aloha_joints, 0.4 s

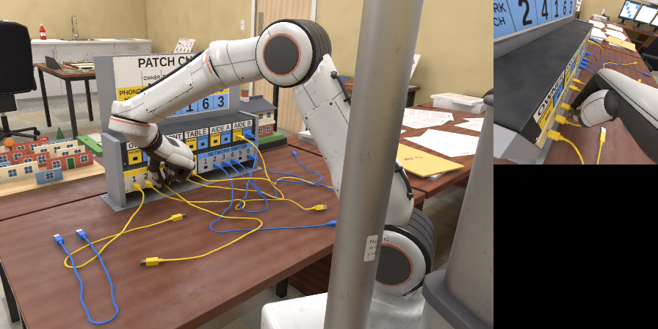R joints -44 28 91 -69 76 120, 636 334 69, 36 16 -92, 40 -92 -1, 0, tips 20 56 176, 23 77 179, 9 62 91, -14 59 81, -31 58 73. Torso joints 331. Base. Camera -388 388 508, 90 -26 -36, -27 -96 2
[-0.776, 0.487, 1.585, -1.208, 1.335, 2.093, 0.00, 0.020, 0.056, 0.176, 0.023, 0.077, 0.179, 0.009, 0.062, 0.091, -0.014, 0.059, 0.081, -0.031, 0.058, 0.073, 0.331, 0.000, 0.000, 0.000]

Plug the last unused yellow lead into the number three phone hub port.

[-0.774, 0.512, 1.545, -1.211, 1.330, 2.085, 0.00, 0.026, 0.097, 0.157, 0.031, 0.032, 0.155, 0.009, 0.063, 0.090, -0.014, 0.060, 0.079, -0.031, 0.059, 0.072, 0.330, 0.000, 0.000, 0.000]
